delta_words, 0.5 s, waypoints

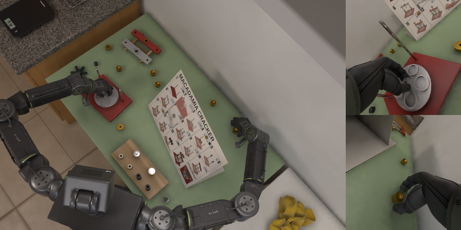R 356 1521 460, 0 100 0, -34 -1 94, 40, tips 13 11 105, 20 64 106, 5 63 105, -8 34 56, -18 33 50. L -241 1501 613, 2 100 -1, -90 2 -43, 14, tips 12 -25 104, 19 -51 105, 5 -52 105, -9 -36 47, -18 -35 42. Base. Camera 1550, 4 94 33, 100 -4 0

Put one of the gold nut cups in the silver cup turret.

R down 7 tipaway 0 close 19t500509500i500488500m500489500r500500499l500500500 L right 1 down 2 close 13t502478492i499511496m500511495r500500500l501501501 B500500500
